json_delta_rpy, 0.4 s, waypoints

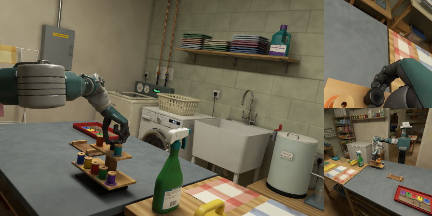R 558 -296 159, 0 1 -100, 94 -34 0, 26, tips 14 27 124, 24 68 125, 7 69 125, -10 41 57, -21 41 52. Base. Camera -59 -1075 454, 73 67 -15, 68 -72 15

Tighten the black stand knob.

{"arm": {"position": {"x": 1.5, "y": -0.5, "z": 0.2}, "rotation": {"roll": -0.6, "pitch": 0.1, "yaw": -52.3}, "grip": 0.12, "thumb": {"thumb_x": 2.7, "thumb_y": 10.8, "thumb_z": -2.4}, "index": {"index_x": -0.7, "index_y": -5.2, "index_z": -1.4}, "middle": {"middle_x": -1.0, "middle_y": -6.9, "middle_z": -2.0}, "ring": {"ring_x": -0.5, "ring_y": 0.6, "ring_z": -0.8}, "little": {"little_x": 0.2, "little_y": 0.5, "little_z": -0.6}}}
